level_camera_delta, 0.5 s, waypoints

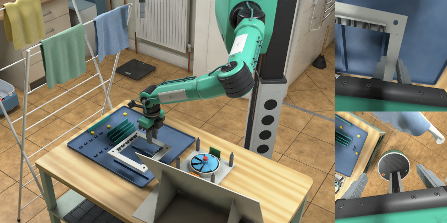R -110 721 1816, 0 100 0, -6 0 100, 110. L -57 1080 1336, 0 100 0, 60 0 80, 23. Base. Camera 2018, 0 58 82, 100 -1 0

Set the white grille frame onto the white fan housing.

R500500500500500500500 L598471508500499500490 B500500500
